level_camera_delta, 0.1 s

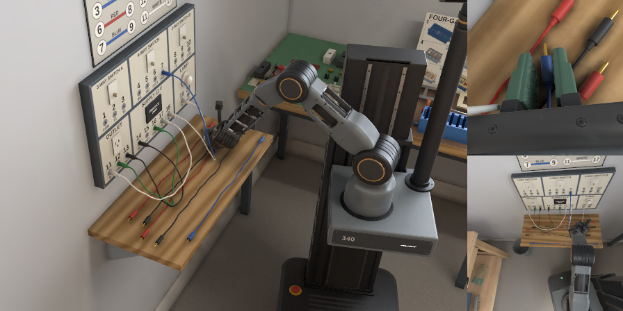R -47 1189 1640, -28 54 79, 94 0 33, 19. Base. Camera 1213, 2 62 79, 100 -3 0

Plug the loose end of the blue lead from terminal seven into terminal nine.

R500504500500500500499
